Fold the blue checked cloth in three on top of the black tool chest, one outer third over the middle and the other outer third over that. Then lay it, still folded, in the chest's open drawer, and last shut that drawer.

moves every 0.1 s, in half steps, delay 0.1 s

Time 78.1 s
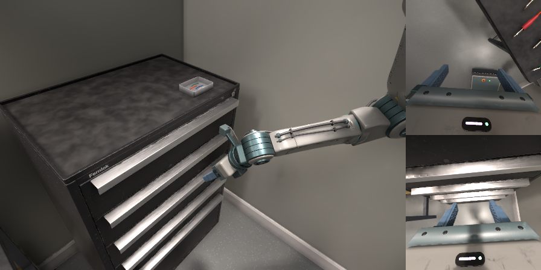C538 R514639382457582537565500576070e625573374 L430596214500600500493500600110e519555220

hold
hold
hold
hold
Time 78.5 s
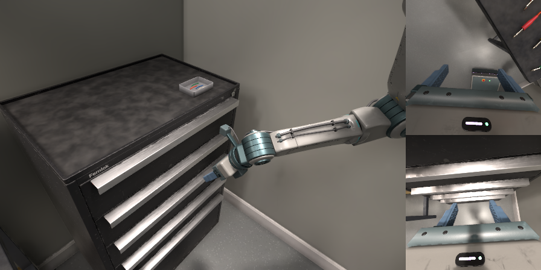C538 R514639382457582537565500576070e625573374 L430596214500600500493500600110e519555220

hold
hold
hold
hold
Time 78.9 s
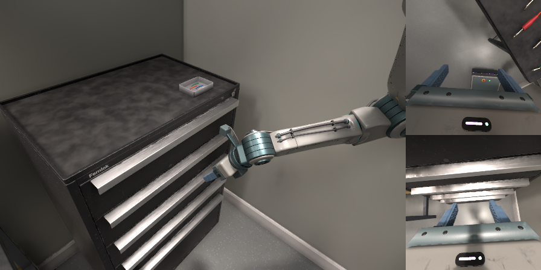C538 R514639382457582537565500576070e625573374 L430596214500600500493500600110e519555220

done
